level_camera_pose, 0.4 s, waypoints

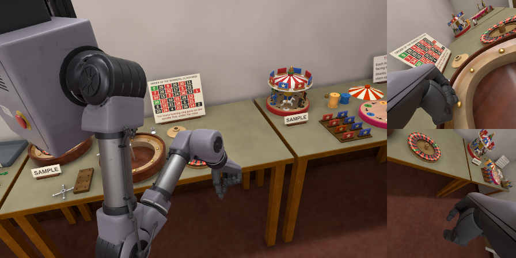R 30 648 566, -2 93 -37, 52 33 79, 10, tips 15 29 124, 22 64 126, 5 44 74, -11 40 66, -27 38 59. L -418 814 1152, 14 98 11, -76 17 -63, 0, tips 21 -44 80, 19 -35 118, 5 -43 74, -11 -40 67, -27 -38 59. Base. Camera 879, -6 57 82, 99 10 0
R508662391498593463552533579010t500500500i500500500m500500500r500500500l500500500 L396704538514598511424517437000t500500500i500500500m500500500r500500500l500500500 B500500500

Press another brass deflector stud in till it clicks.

R507662391498593462552533579010 L394705538512599510423515438000i500494504
